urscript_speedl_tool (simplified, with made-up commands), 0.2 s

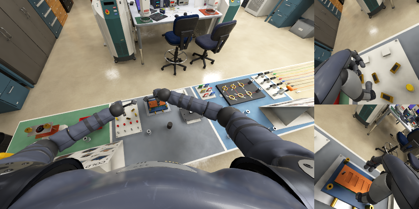R -1 647 434, 0 100 1, -26 -1 97, 64, tips 15 7 124, 24 86 126, 6 86 126, -10 40 64, -21 39 57. L -250 680 361, 0 100 0, 48 0 -88, 23, tips 17 -20 106, 17 -73 107, 6 -43 74, -10 -41 66, -21 -39 60. Base. Head 0 59. Camera 734, 0 85 52, 100 0 0

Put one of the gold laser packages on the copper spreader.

right: speedl(in_tool([0.000, 0.000, -0.090, 0.00, 0.00, 0.00]), a=5)
right: rq_move(88)
right: set_thumb([0.000, 0.000, 0.000])
right: set_index([0.000, 0.000, 0.000])
right: set_middle([0.000, 0.000, 0.000])
right: set_ring([0.000, 0.000, 0.000])
right: set_little([0.000, 0.000, 0.000])
left: speedl(in_tool([0.000, 0.000, 0.000, 0.00, 0.00, 0.00]), a=5)
left: rq_move(193)
left: set_thumb([0.000, 0.000, 0.000])
left: set_index([0.000, 0.000, 0.000])
left: set_middle([0.000, 0.000, 0.000])
left: set_ring([0.000, 0.000, 0.000])
left: set_little([0.000, 0.000, 0.000])
set_base([0.000, 0.000, 0.00])
set_head([0.00, 0.00])
